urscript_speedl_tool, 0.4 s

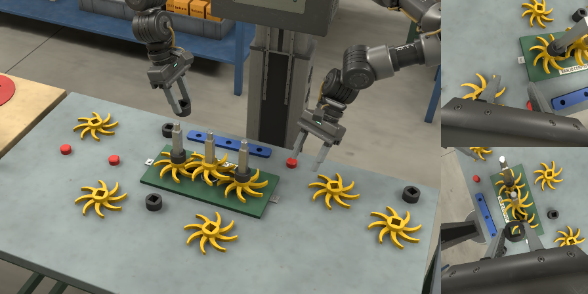R -90 862 1173, 30 94 -16, -47 0 -88, 40. L 224 988 1102, -38 85 -37, -69 0 72, 57. Base. Camera 1932, 1 65 76, 100 -1 0

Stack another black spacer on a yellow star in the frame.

speedl(in_tool([0.155, 0.025, 0.069, 0.06, 0.01, -0.19]), a=5) # right
rq_move(184) # right
speedl(in_tool([-0.087, -0.142, -0.025, 0.00, -0.07, 0.00]), a=5) # left
rq_move(124) # left
set_base([0.000, 0.000, 0.000])
